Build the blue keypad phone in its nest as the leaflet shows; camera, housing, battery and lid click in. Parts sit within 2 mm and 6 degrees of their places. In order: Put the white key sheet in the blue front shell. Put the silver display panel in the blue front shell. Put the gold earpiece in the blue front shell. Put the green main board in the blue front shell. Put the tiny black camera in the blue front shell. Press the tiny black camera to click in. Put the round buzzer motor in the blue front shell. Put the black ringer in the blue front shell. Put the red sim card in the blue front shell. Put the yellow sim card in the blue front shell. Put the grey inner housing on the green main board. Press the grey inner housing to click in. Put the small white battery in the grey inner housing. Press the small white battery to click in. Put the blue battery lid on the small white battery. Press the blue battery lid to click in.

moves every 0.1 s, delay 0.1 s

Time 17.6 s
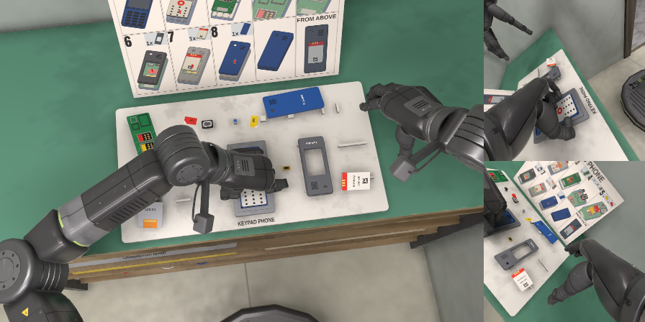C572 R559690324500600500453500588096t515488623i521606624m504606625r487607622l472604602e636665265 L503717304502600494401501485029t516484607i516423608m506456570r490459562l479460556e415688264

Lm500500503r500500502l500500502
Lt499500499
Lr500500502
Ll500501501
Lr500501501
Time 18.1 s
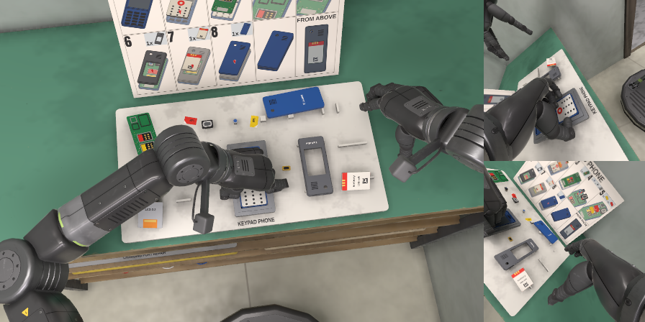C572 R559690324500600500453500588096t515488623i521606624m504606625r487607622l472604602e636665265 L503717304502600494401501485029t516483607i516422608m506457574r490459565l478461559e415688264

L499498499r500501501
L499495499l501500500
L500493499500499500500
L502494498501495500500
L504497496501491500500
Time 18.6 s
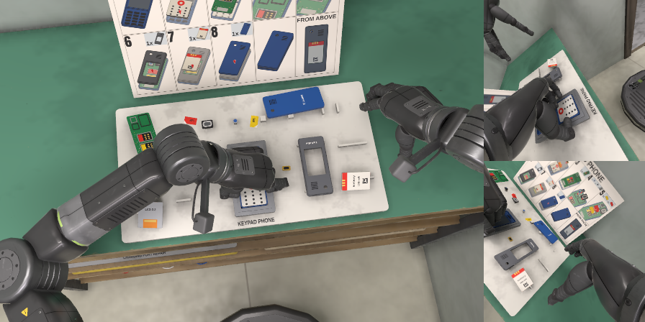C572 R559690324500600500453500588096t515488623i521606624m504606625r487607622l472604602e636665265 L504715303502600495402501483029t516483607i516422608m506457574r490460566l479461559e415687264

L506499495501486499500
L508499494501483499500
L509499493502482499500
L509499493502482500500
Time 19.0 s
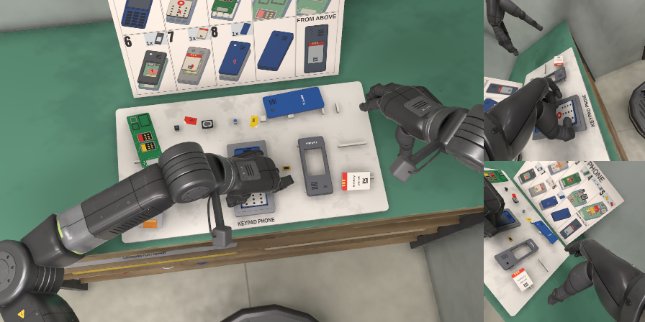C572 R559690324500600500453500588096t515488623i521606624m504606625r487607622l472604602e636665265 L507715302504600497408502461029t516483607i516422608m506457574r490460566l479461559e414686263

L508499494501484499500
L506499495501487499500
L503502496
L501504498501497500500
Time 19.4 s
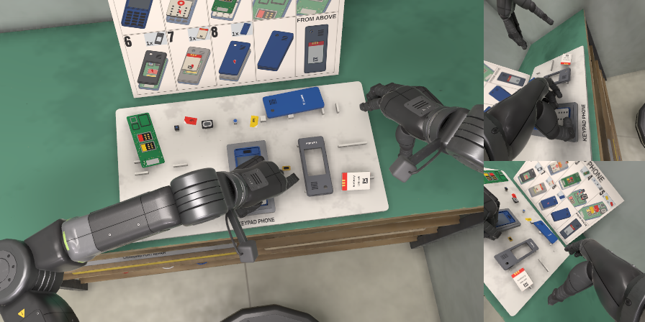C572 R559690324500600500453500588096t515488623i521606624m504606625r487607622l472604602e636665265 L510715300505600499416504445029t516483607i516422608m506457574r490460566l479461559e414686264

L500504499500499500500
hold
L499500501
L499499503
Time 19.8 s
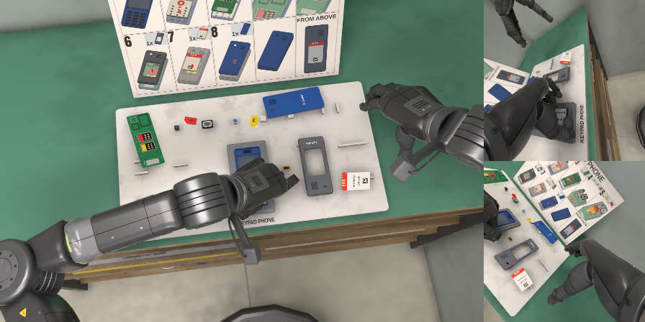C572 R559690324500600500453500588096t515488623i521606624m504606625r487607622l472604602e636665265 L510717300505600499417503444029t516483607i516422608m506457574r490460566l479461559e414687264

L499499503
L498499504
L498499505t499500500
L498499505
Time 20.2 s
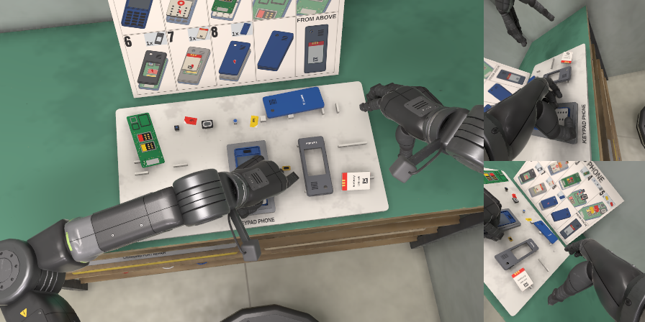C572 R559690324500600500453500588096t515488623i521606624m504606625r487607622l472604602e636665265 L510717301505600499417503444030t519485607i516422608m506457574r490460566l479461559e415687264

hold
Lt495498499
L499499499
L499498496t494498499
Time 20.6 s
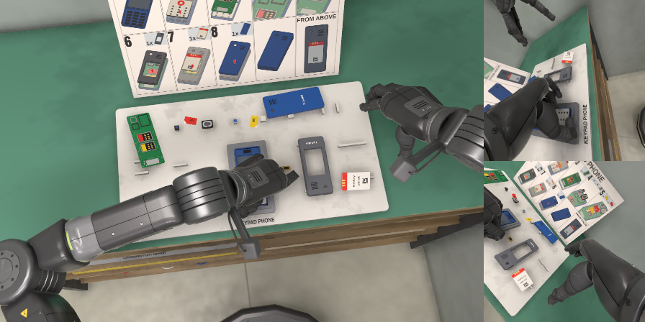C572 R559690324500600500453500588096t515488623i521606624m504606625r487607622l472604602e636665265 L510716301505600499417503444031t519485607i516422608m506457574r490460566l479461559e415687264

L499496495t494498499
L499493495t495498499e498493499
hold
hold
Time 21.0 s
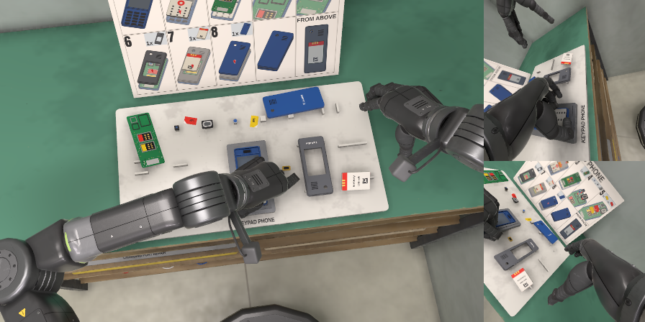C572 R559690324500600500453500588096t515488623i521606624m504606625r487607622l472604602e636664265 L510715300505600499417504444029t513483607i516422608m506457574r490460566l479461559e414685264

hold
Lt501500500
hold
hold
Lt501500500
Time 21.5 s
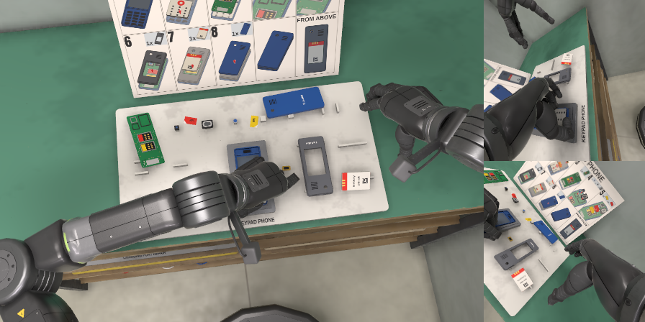C572 R559690324500600500453500588096t515488623i521606624m504606625r487607622l472604602e636664265 L510715300505600499417503444029t514483607i516422608m506457574r490460566l479461559e414685264

Lt501501500
hold
Lt501501500
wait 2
L492496498501503501500
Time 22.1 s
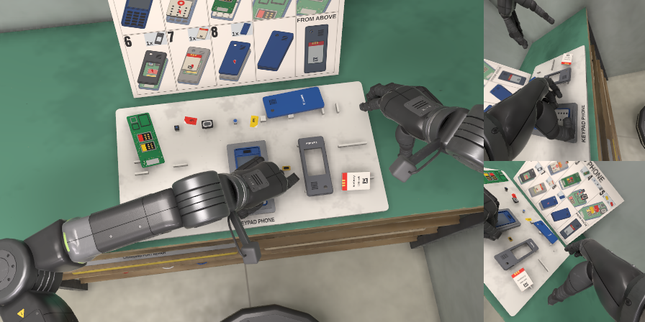C572 R559690324500600500453500588096t515488623i521606624m504606625r487607622l472604602e636664265 L510715300505600499417503444029t516484607i516422608m506457574r490460566l479461559e414685264

L483494496503506501500
L470494495505509502500
L460497494506512503500
L451498493507515503500
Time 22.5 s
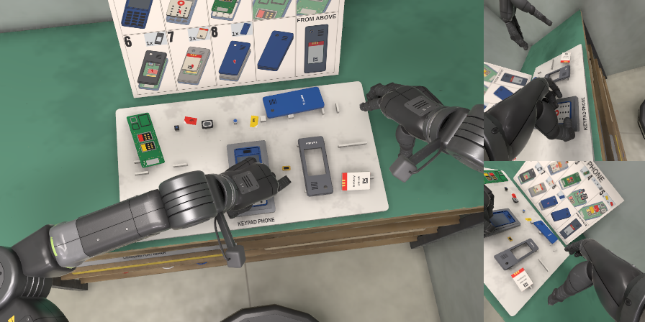C572 R559690324500600500453500588096t515488623i521606624m504606625r487607622l472604602e636664265 L501713299502600504412504453029t516484607i516422608m506456574r490460566l479461559e406684257

L446499492508518503500
L443499492509519503500
L442500491509519502500
L445500492509517501500
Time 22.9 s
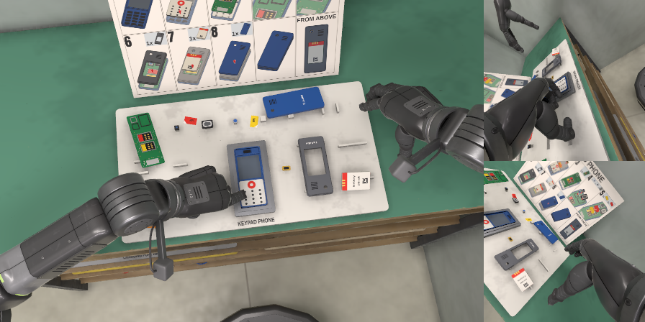C572 R559690324500600500453500588096t515488623i521606624m504606625r487607622l472604602e636664265 L479713296501599516403504477029t516484607i516422608m506456574r490460566l479461559e392685239

L450500493508516501500
L459500494507514501500
L468500496505510501500e490495477
L480501497503506500500
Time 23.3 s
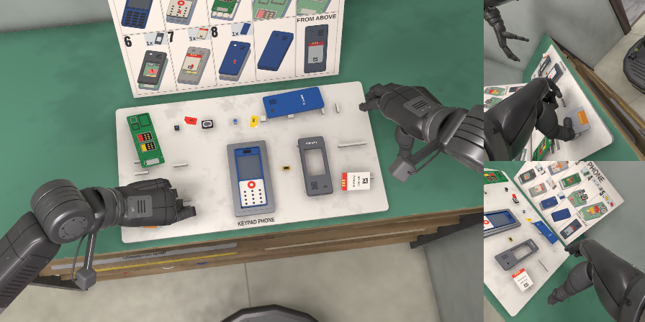C572 R559690324500600500453500588096t515488623i521606624m504606625r487607622l472604602e636664265 L461713294504597526400505497029t516484607i516422608m506457574r490460566l479461559e386684227

L491502499501503500500
hold
hold
hold
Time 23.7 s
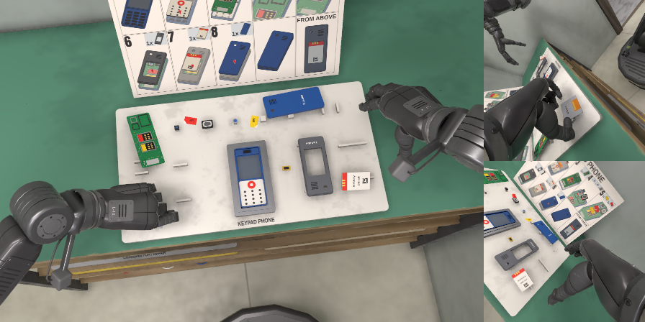C572 R559690324500600500453500588096t515488623i521606624m504606625r487607622l472604602e636664265 L456714294505596528400505503029t516484607i516422608m506457574r490460566l479461559e385683223

hold
hold
L500500499
hold
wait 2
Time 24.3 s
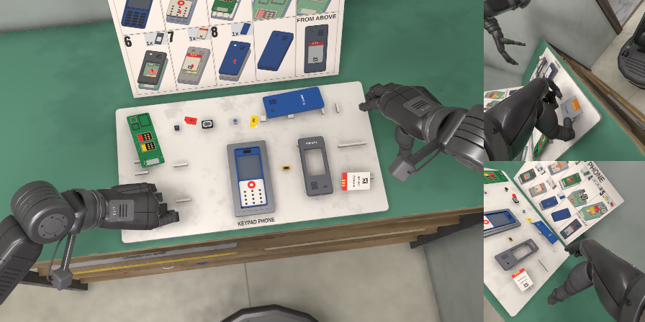C572 R559690324500600500453500588096t515488623i521606624m504606625r487607622l472604602e636664265 L456715294505596528400505503029t516484607i516422608m506457574r490460566l479461559e385683223

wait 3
L500501499500500501500
L500504499499500501500
L500506500499500501500
L500506500499499501500
L500506500499499501500
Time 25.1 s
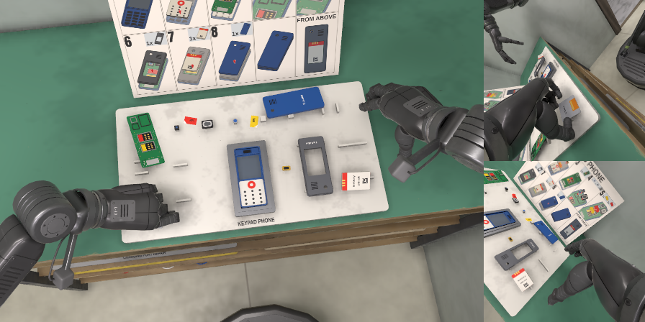C572 R559690324500600500453500588096t515488623i521606624m504606625r487607622l472604602e636664265 L455717294504596527400503502029t516484607i516422608m506456574r490460566l479461559e385684224

L500505499499500501500
L500504499
L500502499
hold
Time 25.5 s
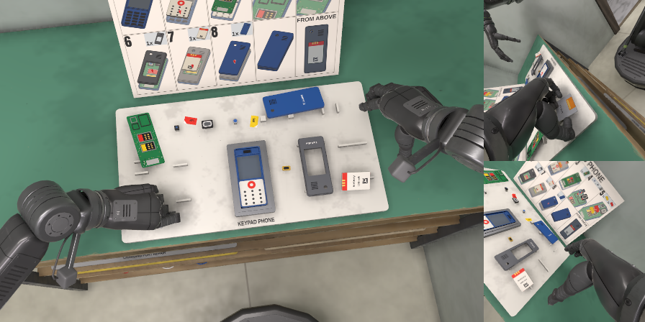C572 R559690324500600500453500588096t515488623i521606624m504606625r487607622l472604602e636664265 L455719294503597526400502502029t516484607i516422608m506457574r490460566l479461559e385685224

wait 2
Lt501495500i500505500
hold
Li501505500
Lt500497500i500500499
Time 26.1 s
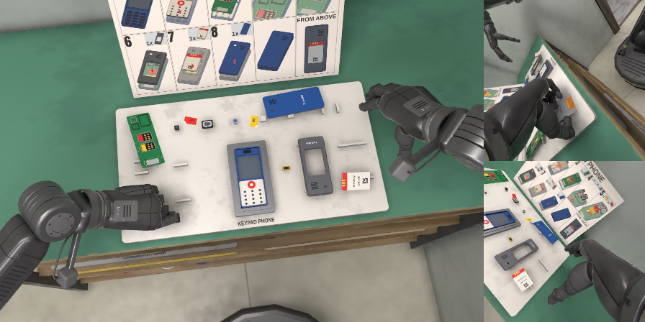C572 R559690324500600500453500588096t515488623i521606624m504606625r487607622l472604602e636664265 L456719294503597526400502502024t516480607i516425608m506456574r490460566l479461559e385685224

Lt499501499i500502499
Lt499500499i500503499m500500498r500500498l500500498
Lt500500499m500500497r500500497
Lm500500497l500500497
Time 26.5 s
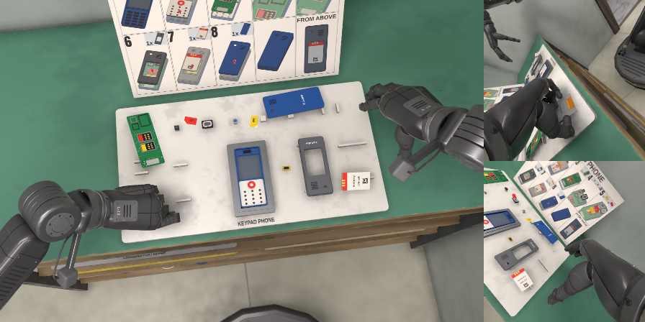C572 R559690324500600500453500588096t515488623i521606624m504606625r487607622l472604602e636664265 L456719294503597526400502502025t516480606i516425608m506456573r491460565l479461558e385685224

Lm500500497r500499498
Lr499499498
Lm500500498l500499499
hold
hold
Lr500500499
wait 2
L500497499
